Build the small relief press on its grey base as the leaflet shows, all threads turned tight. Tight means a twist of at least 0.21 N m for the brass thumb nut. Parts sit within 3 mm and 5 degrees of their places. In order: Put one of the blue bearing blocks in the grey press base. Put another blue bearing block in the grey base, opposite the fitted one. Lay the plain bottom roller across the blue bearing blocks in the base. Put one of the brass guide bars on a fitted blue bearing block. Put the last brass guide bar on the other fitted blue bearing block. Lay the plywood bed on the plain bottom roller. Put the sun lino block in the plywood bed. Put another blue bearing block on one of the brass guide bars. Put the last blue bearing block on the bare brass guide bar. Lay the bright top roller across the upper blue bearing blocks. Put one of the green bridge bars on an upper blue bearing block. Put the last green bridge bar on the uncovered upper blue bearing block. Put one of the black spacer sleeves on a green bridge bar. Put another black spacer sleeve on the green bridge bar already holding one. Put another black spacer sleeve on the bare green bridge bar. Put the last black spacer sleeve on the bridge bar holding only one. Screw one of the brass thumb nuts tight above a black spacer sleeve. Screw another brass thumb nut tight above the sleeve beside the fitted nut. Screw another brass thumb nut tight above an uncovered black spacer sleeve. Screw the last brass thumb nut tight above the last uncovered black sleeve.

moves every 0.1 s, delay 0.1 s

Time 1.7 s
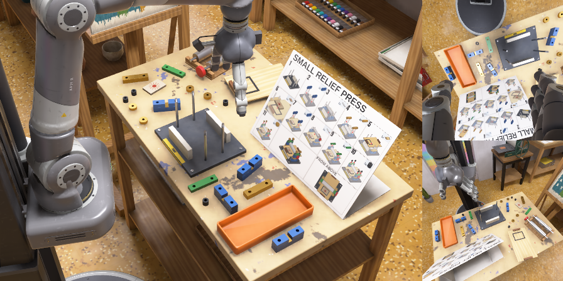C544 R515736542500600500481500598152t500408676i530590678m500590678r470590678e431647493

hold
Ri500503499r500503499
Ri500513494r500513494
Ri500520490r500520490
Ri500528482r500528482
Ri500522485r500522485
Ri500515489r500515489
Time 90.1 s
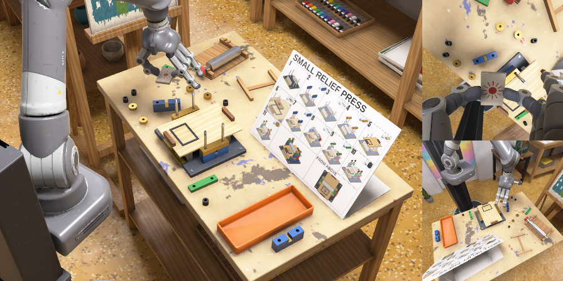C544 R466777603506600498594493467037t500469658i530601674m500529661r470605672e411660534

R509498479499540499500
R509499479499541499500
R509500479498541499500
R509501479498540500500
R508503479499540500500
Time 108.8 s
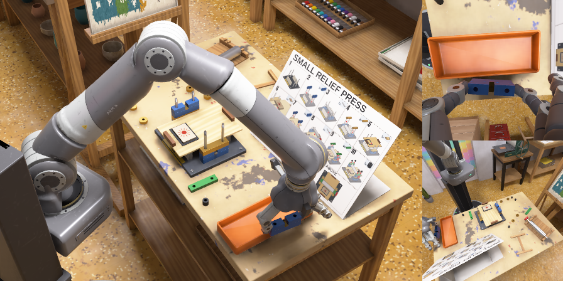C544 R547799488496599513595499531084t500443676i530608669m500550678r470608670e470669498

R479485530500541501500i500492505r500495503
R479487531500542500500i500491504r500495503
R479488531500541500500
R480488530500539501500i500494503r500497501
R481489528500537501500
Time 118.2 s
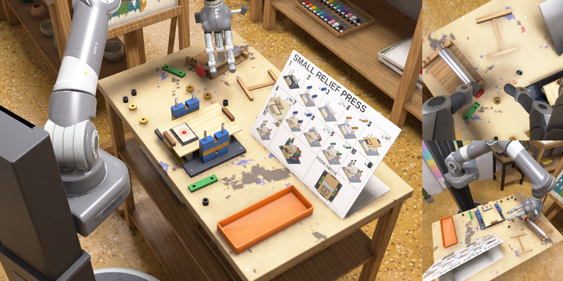C544 R509788649513599501516499401048t500460676i530624658m500531678r470624657e430700581

R503518531502472500500t500507499i500498502m500492498r500498502
R503519531502472500500t500502500i500503498m500505501r500503498
R503519531501473500500t500502500i500501500m500499500r500501499
R503518530501478500500t500501500i500501499m500505501r500501499
R503516527502484500500t500502501
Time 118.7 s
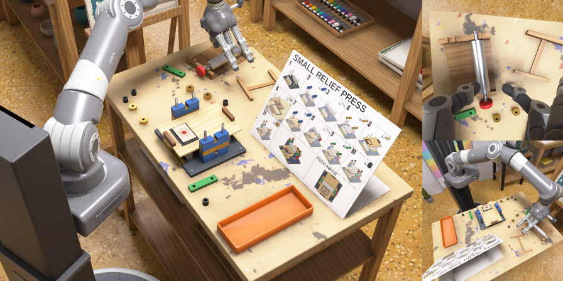C544 R510798666511599507562499421042t500464675i530624658m500529677r470624658e443714584

R503512521502491500500i500501499
R502509515501496500500i500503497
R501505508
hold
hold
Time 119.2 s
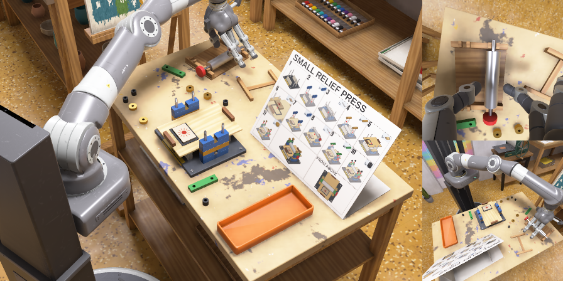C544 R511802673510599509568500427043t500466676i530622659m500532678r470625657e451726584

hold
R500508500
R499515500
R499520500
R500520499
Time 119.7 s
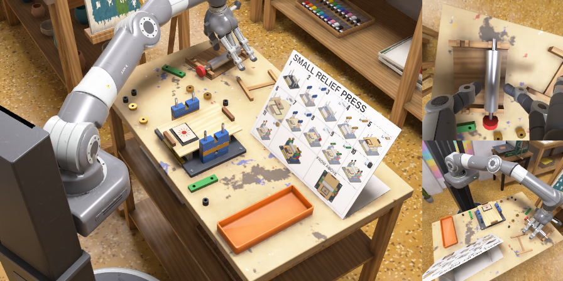C544 R510808673510599509568500427043t500466676i530622659m500532678r470625657e451727584

R500516499
R500510500t500505500i500503497m500497501
R500505501t500513500m500489501
R500502500m500488500
Rt500504499i500502498m500494498r500499501
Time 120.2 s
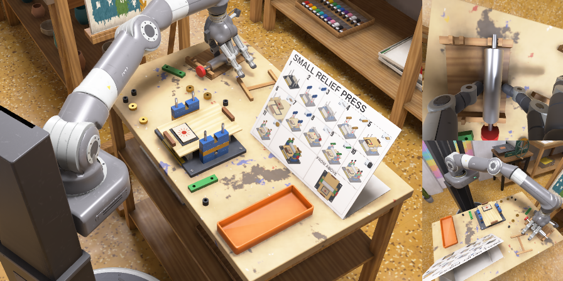C544 R510813673510599509568500427032t500472677i530622660m500527679r470625657e450729585

Rt500511495i500500499m500483492r500494505
R500501500t500520491i500497503m500469485r500493506
R500500500t500526489i500494505m500463482r500493506
R500497500t500526489i500493505m500463482r500492506
R500485499t500527489i500493505m500461482r500492506
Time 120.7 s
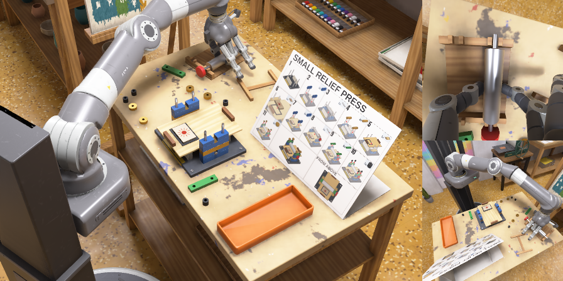C544 R511813673510599509568500427029t500473675i530615665m500525677r470617663e451730585

R500472498i500494504r500492506
R498466489501498499500i500493504m500461481r500492505
R496466479500496499500i500493504r500492505
R494468472500493500500i500493504r500492505e476452494
R494475466499488500500i500493504r500492504e478453488
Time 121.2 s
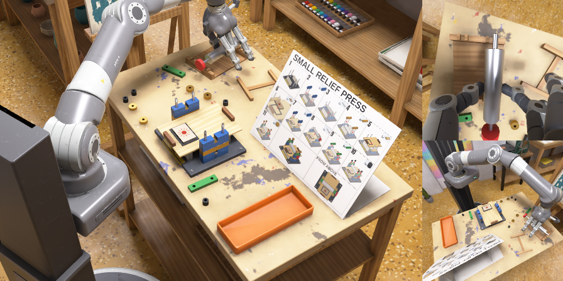C544 R509797665510599511573501431029t500473675i530605672m500525677r470605672e441709583

R494480461499485500500e482452483
R492480457499482500500i500495502
R492480453499480500500r500496502
R491480452499479500500i500497501r500496502
R492480452499478501500i500496501
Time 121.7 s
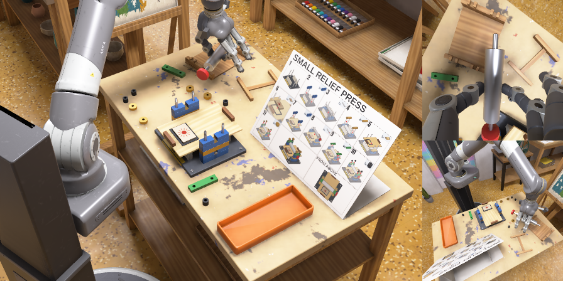C544 R505788644506599514591500458029t500473675i530598675m500525677r470597675e434687573

R492480452499479501500
R493481452499479500500
R492481452498479500500
R493481451498479500500
R493483452499478501500
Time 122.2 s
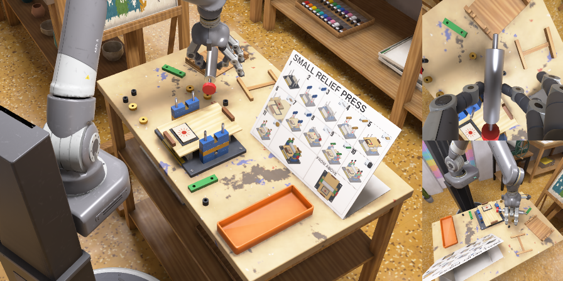C544 R500777614500599515600499502029t500473675i530594676m500525677r470595676e433662547

R492484451499478501500
R492487450499479500500
R492492450499479500500
R493501450499480501500
R494510452498483501500
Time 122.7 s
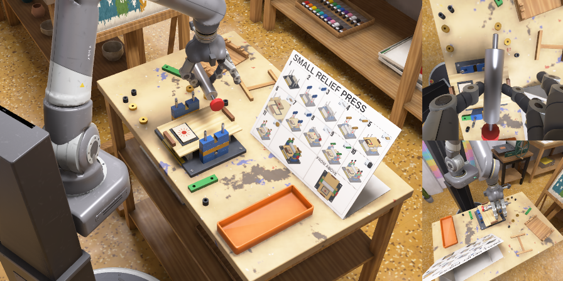C544 R494773587494599514591499542029t500473675i530594676m500525677r470595676e433651526

R495525463498488500500
R496537475499494500500
R498537487
R500529496
R500515499
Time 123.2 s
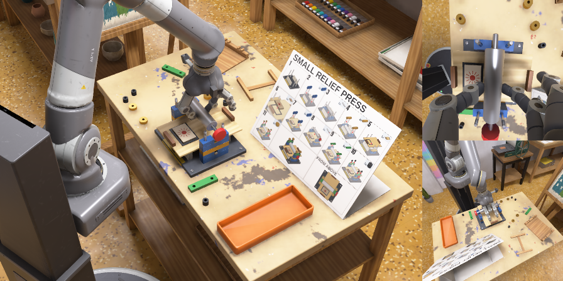C544 R492791574492599512585500553029t500473675i530594676m500525677r470595676e438653529

hold
R500498499
hold
hold
R499500501498500499500
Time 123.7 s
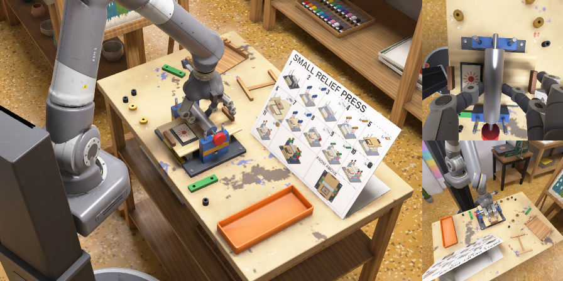C544 R492792574493599512585500553029t500473675i530594676m500525677r470595676e438653529

R498502501497500498500
R499503501498499498500
R500504500
R500504499
R500504499
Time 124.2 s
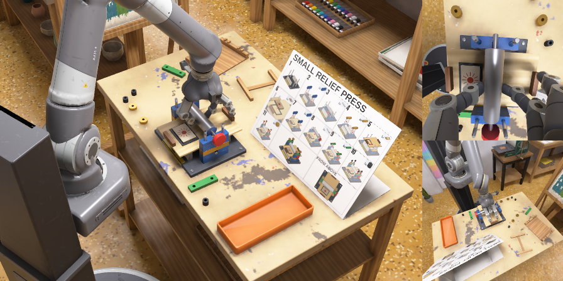C544 R492795575495599509585500553029t500473675i530594676m500525677r470595676e438654532

R500504500
R500504500
R500504500
R500504500
R500502500e499502506
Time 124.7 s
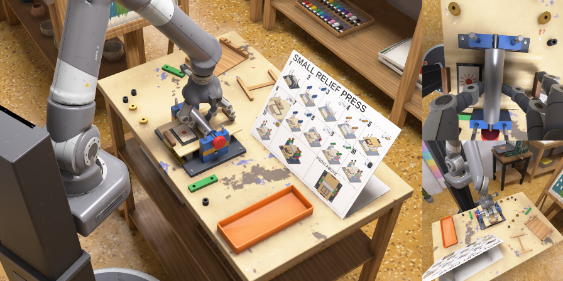C544 R492797575495599509585500553029t500473675i530594676m500525677r470595676e439655533

Re498502505
R499500500
hold
R500501500499500501500t500523491m500466486
Rt500510497m500485496
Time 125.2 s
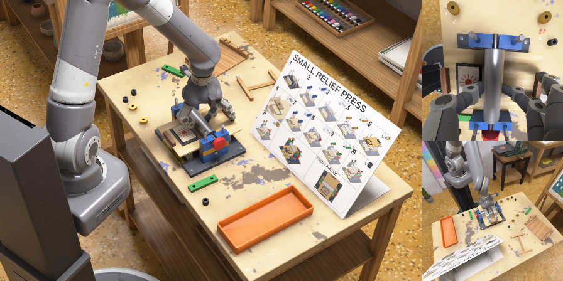C544 R492798575495599509585499553029t500473675i530594676m500525677r470596676e438655535

R500502500t500499500m500501500
Rt500498500m500502500
Rt500497500m500503500
Rt500496500m500503500
R500500500t500493500i500512494m500506500r500510494
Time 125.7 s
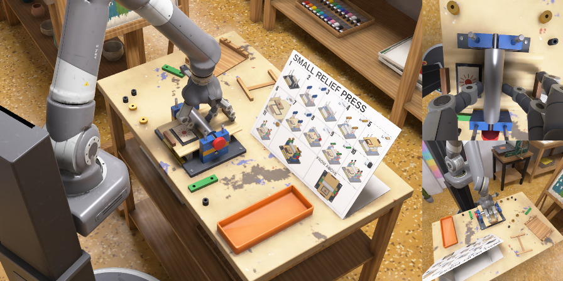C544 R492798575495599509585499553036t500470676i530594676m500529678r470596676e438655535

R500489499i500517491m500504500r500515491
R500477497500501501500t500497500i500521488m500502500r500521488
R500470490500514500500t500491500i500515491m500509500r500520486
R500470483499529500500t500484500i500511492m500517500r500514489
R500476482498537500500t500476500i500509493m500524500r500507494
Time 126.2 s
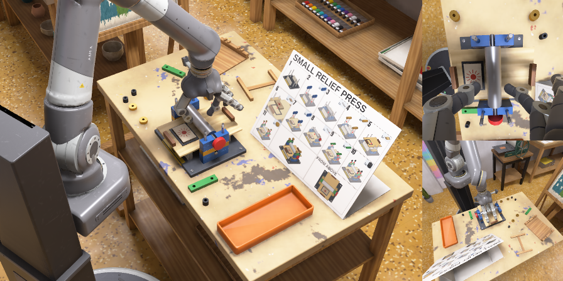C544 R492788572497599510592499539051t500462676i530616664m500536678r470619662e434652528

R501482483498540500500t500478500i500507494m500521500
R501486483498541501500i500505496
R501488482498541501500r500503497
R501489481498541501500
R501489482498541501500
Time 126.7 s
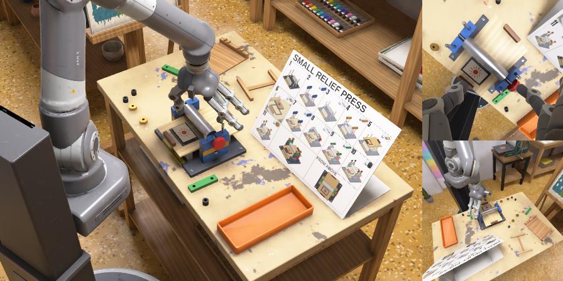C544 R492778561502600507593500462098t500439676i530624657m500560678r470623658e427647516

R503490483498541501500m500501500r500503497
R509490485498542501500
R512491487498543501500r500505496
R512492487499543501500
R512493485499543501500r500503497
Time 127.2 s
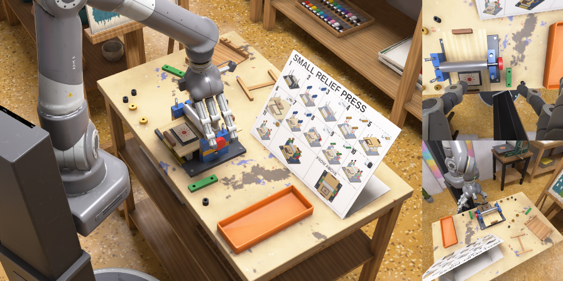C544 R497772552504600501527500404099t500438676i530624657m500560678r470624657e426645509

R511495482500543502500
R509500481500543501500
R506504479500542501500
R501510478500542501500e499502507
R495515478500542501500
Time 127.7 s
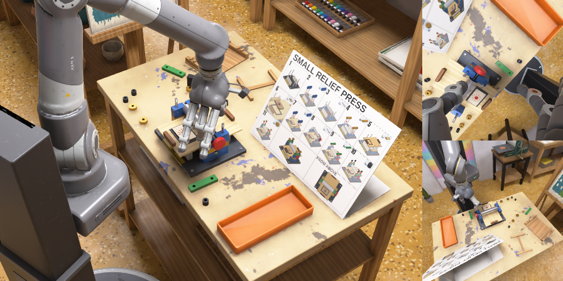C544 R501773540501600500446500416099t500438676i530624657m500560678r470625656e426646511

R488524480500537501500
R482535480500529501500
R484542485500518500500
R493543493500507500500
R499542498500501500500
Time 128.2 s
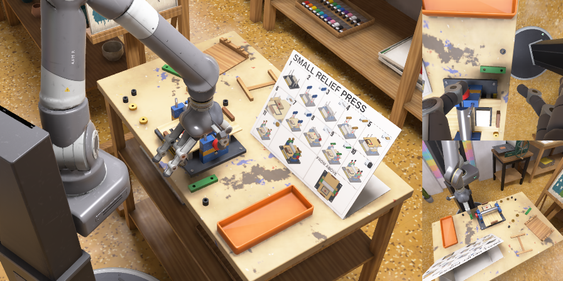C544 R494793532500600500413499450099t500438676i530624657m500560678r470625656e429650525

R501537500
R500529500
R499517500
hold
hold
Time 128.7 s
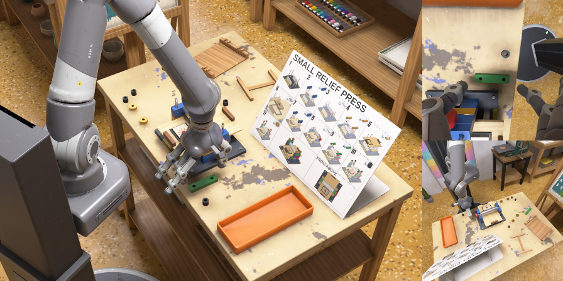C544 R494806532500600500413499450099t500438676i530624657m500560678r470625656e438656535

hold
hold
R500508500
R500516500
R501520500
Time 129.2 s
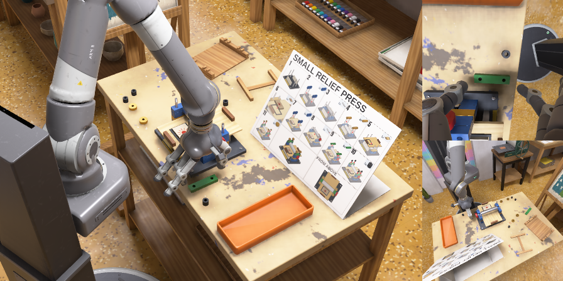C544 R494810532500600500414500450099t500438676i530624657m500560678r470625656e441657537

R501520500
R499516500
R499510500
R500505500
hold
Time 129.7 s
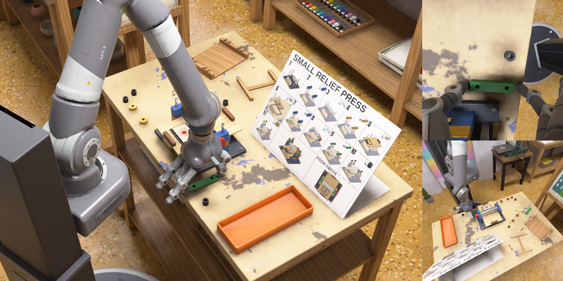C544 R494817532499600500414499450099t500438676i530624657m500560678r470625656e447661540

Rt500508500m500491500
Rt500512500m500487500
hold
Rt500499500m500498500r500499501
Rt500501500i500497502m500494500r500496503
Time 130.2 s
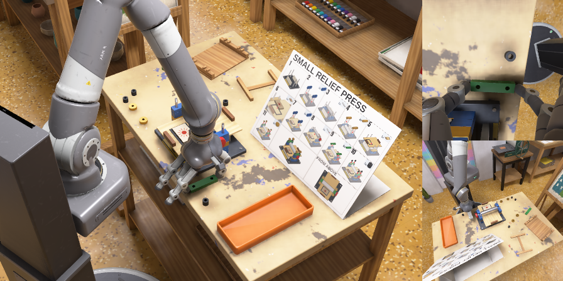C544 R494817532500600500414500450088t500443676i530624657m500554677r470625657e447661540

Rt500504500i500493506m500489500r500493506
Rt500507500i500493506m500487500r500493506
Rt500510500i500492506m500484500r500492506
Ri500492506r500492506
Rt500510499i500492506m500485499r500492506
Ri500492505r500492505
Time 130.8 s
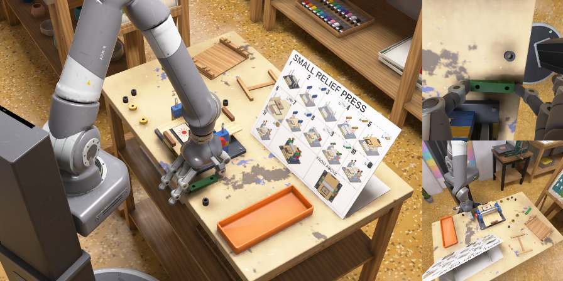C544 R494817532499600500414499450085t500444676i530614665m500553678r470615665e447661541

R500495500i500492505r500492505
R500484500t500509500i500492505m500484499r500492505
R500469500i500492505r500492505
R501456502i500492504r500492504
R502450505
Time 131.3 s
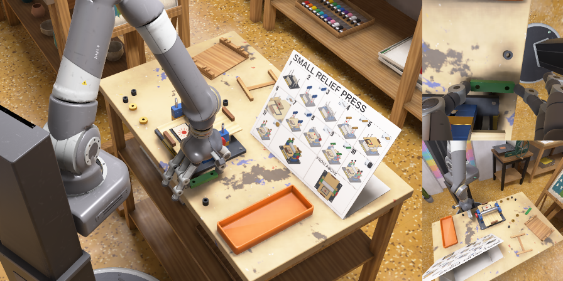C544 R494807532500600500414500449085t500444676i530602673m500552678r470602673e437655534

R503449510500499500500m500485499r500495502e468480463
R505452517i500497501r500496502e477485466
R509458528499499501500e485493483
R512468539
R514481545499499500500
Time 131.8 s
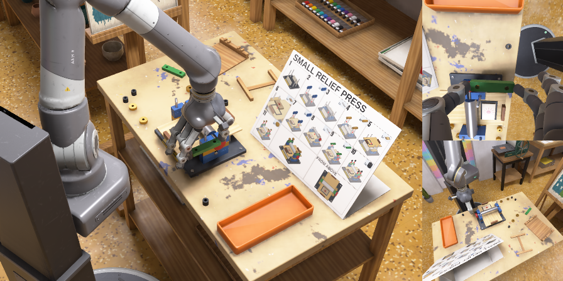C544 R497781542500600501414500448085t500444676i530596676m500552678r470595676e425648522

R513494540
R509507526500499500500
R505511513
R502506504
hold
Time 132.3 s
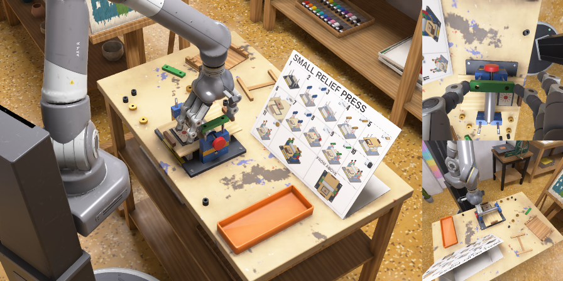C544 R502781557500600499415499447085t500444676i530595676m500552678r470594677e426653535

hold
hold
hold
R500501500499500501500
R501502500498500501500
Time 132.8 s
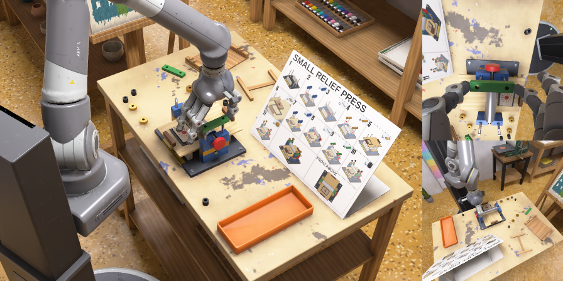C544 R502781557500600500415500447085t500444676i530595676m500552678r470594677e427654535

R501504501
R499505500
R499505499
R500506500
R500506501
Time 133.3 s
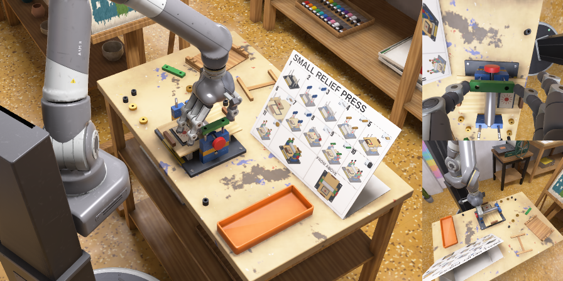C544 R502784557499600498415498447085t500444676i530595676m500552678r470594677e427655538

R500505500
R500505499
R500505500
R500505500
R500505500
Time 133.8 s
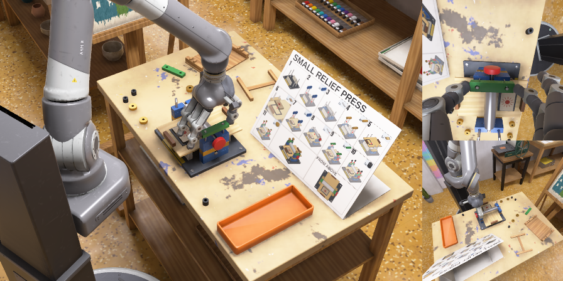C544 R502787557499600498415498447085t500444676i530595676m500552678r470594677e428656540

R500505500
R500505500
R500505500
R500506500
R500506500
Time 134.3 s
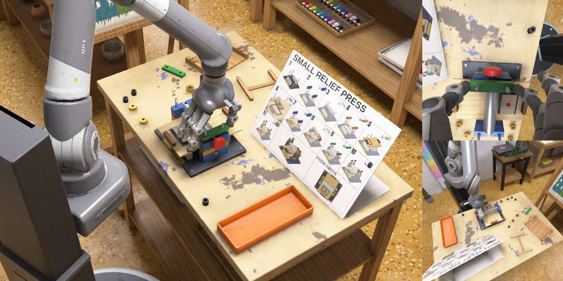C544 R502790557499600498415498447085t500444676i530595676m500552678r470594677e430657542

R500505500
R500504500
hold
hold
Rt500511499m500486499
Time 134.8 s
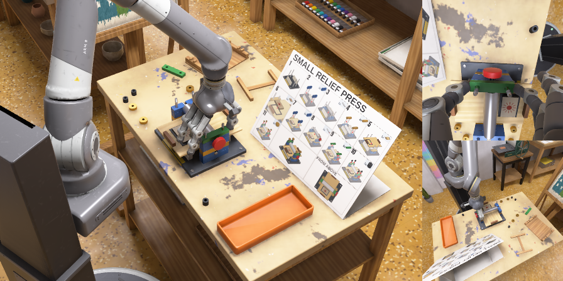C544 R502792558499600498415498447085t500444676i530595676m500552678r470594677e430658543

R500501500t500505500m500493500
Rt500499500m500500501
Rt500498500m500502500
R500498500t500497501m500503500
R499487501t500497501
R498475506500498500500t500487500i500529481m500504500r500530480
R493472521500488500500t500492500i500526484m500498500r500527483
R488477536500476500500t500491499i500525483m500505500r500525483
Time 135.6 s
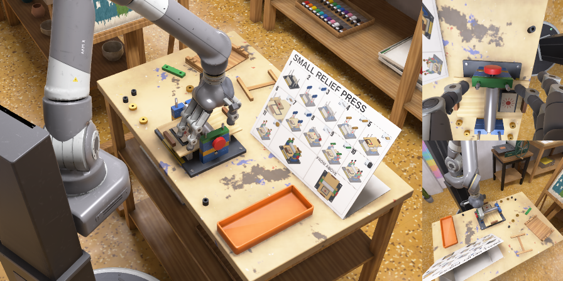C544 R502785560499600498417499444097t500436677i530608669m500556678r470608669e426655538

R487487540500465500500t500503499r500510492
R488495536500459500500
R489500532500456500500t500497500i500501500m500497500r500501499
R489501531500455500500t500502500i500501500m500501500r500501499
R489502530500455500500t500503500
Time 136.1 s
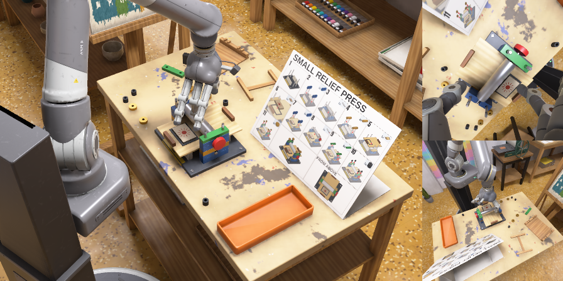C544 R495780580501600498477498403102t500433676i530625657m500559678r470624657e426655538

R490502530501455501500
R490502530501456501500
R490502530501456500500t500501500
R490502530501456500500
R490501530501455501500
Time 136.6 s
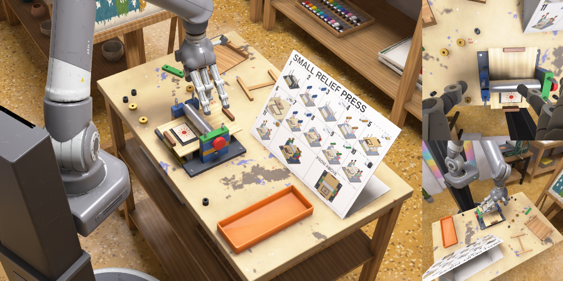C544 R489781597502600499561498420100t500437676i530625657m500560678r470625656e430657541

R490502530501455501500
R489502530501456500500
R489502530500456500500
R490501530500455500500
R491502530501455500500
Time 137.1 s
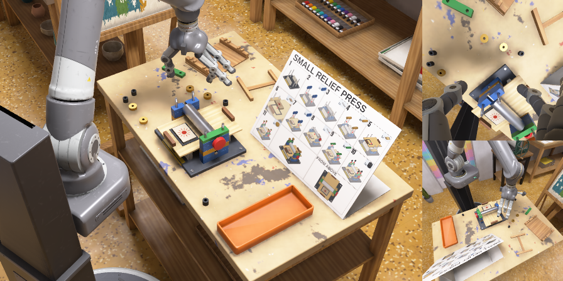C544 R483782614501600500600499496100t500437676i530625657m500560678r470625656e434661547

R490503530501456501500
R490503529500456500500
R490503530500455500500
R489504530500456500500
R490505529501456500500
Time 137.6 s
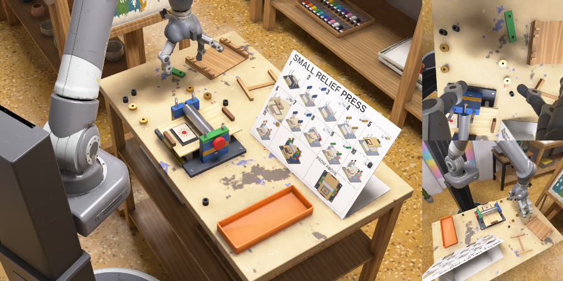C544 R478784631500600500566500575100t500437676i530625657m500560678r470625656e440668554

R490506529501455500500
R491507529500455500500
R491509529500456500500
R491510529500456500500
R490512528501455500500
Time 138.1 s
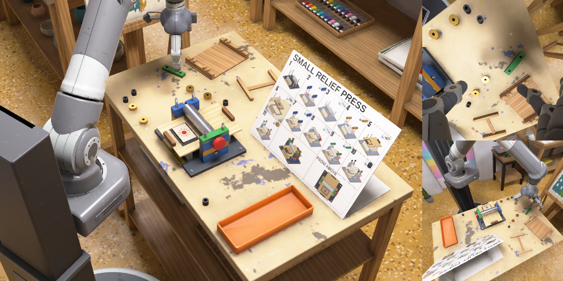C544 R472788647500600500485500599100t500437676i530625657m500560678r470625656e446679563

R490516528501456500500
R491523527501459500500
R492529526501464500500
R494530518501477500500
R496525509501489500500
